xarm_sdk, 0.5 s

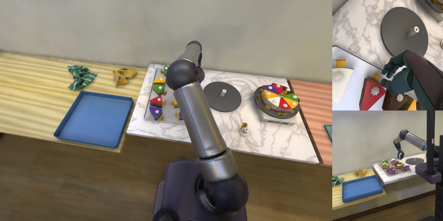R 673 94 76, 2 37 -93, -6 -93 -37, 7, tips 15 36 124, 24 59 125, 6 58 125, -10 40 66, -22 39 59. Base. Camera 12 166 740, 53 8 -85, 15 -99 0
arm.set_servo_cartesian([673.3, 94.3, 76.5, -158.2, 0.0, -3.7])
arm.set_gripper_position(65)
arm.move_thumb(14.6, 35.7, 123.9)
arm.move_index(23.7, 58.5, 125.4)
arm.move_middle(6.0, 57.7, 125.4)
arm.move_ring(-9.9, 40.0, 65.6)
arm.move_little(-21.7, 39.2, 59.2)
base.move(0.0, 0.0, 0.0)

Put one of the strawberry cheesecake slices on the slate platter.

arm.set_servo_cartesian([671.3, 97.0, 40.8, -158.0, 0.0, -3.8])
arm.set_gripper_position(70)
arm.move_thumb(14.5, 35.3, 124.2)
arm.move_index(23.5, 58.2, 125.4)
arm.move_middle(5.9, 58.2, 125.6)
arm.move_ring(-9.9, 39.7, 65.5)
arm.move_little(-21.2, 39.4, 59.0)
base.move(0.0, 0.2, 0.0)
